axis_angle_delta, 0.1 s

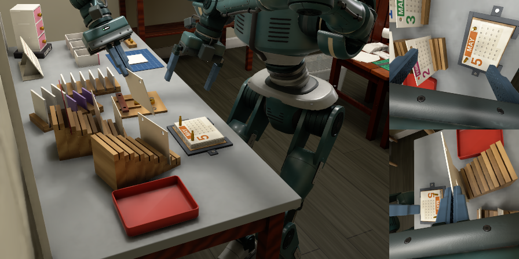R 505 -119 1044, -1 65 -76, 94 -26 -23, 1. L 341 -67 980, 33 -19 -93, -83 41 -37, 110. Base. Camera 1125 682 1464, -63 -59 -51, -68 73 0

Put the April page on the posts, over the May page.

right position: -2.1 -1.9 -0.1; rotation: 0.31 0.86 -0.41 10.1; gripper: 0.0
left position: 2.8 -1.5 2.5; rotation: -0.43 -0.89 -0.16 7.9
base: 0.0 0.0 0.0
